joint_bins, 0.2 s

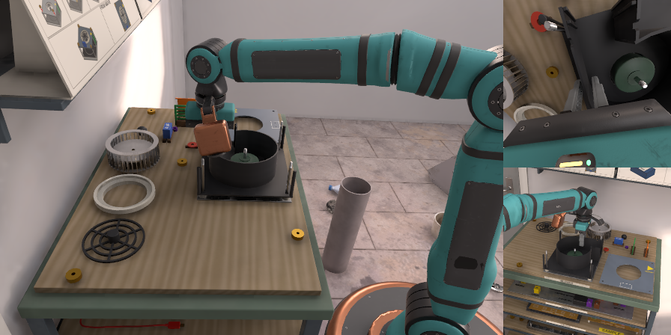R joints 17 3 97 0 79 -114, 662 -186 77, 0 0 -100, -99 -12 0, 19. Camera 528 585 560, 3 -83 -56, -99 -8 7

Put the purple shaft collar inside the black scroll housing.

128 127 121 128 135 128 43
